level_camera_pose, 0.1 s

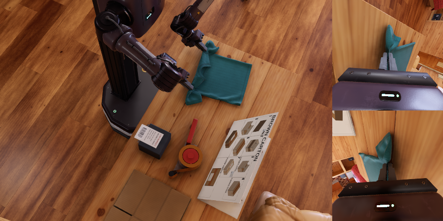R 124 1592 866, 67 71 -22, -67 70 23, 4. L 205 1593 1097, 67 70 -23, 67 -71 -22, 4. Base. Camera 1624, 0 91 42, 100 0 0
R531898466567571478433570523004 L551898524567570477567429478004 B500500500

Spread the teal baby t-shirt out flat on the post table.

R531898466567571478433571523012 L551898524567570477567429478012
